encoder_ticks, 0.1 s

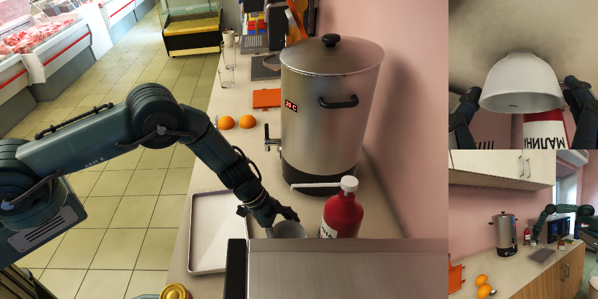R joints 74 -57 75 80 -87 24 39, 500 -352 50, 23 -49 -84, 90 43 0, 95, tips 0 -56 122, 10 53 123, -10 53 123. Torso joints 885. Camera 178 -612 672, 44 64 -63, 76 -64 -13
2884,1403,2898,2963,1060,2321,2495,95,0,-56,122,10,53,123,-10,53,123,885

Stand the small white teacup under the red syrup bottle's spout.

2911,1347,2814,3051,1077,2333,2506,99,0,-57,122,10,55,123,-10,55,123,885
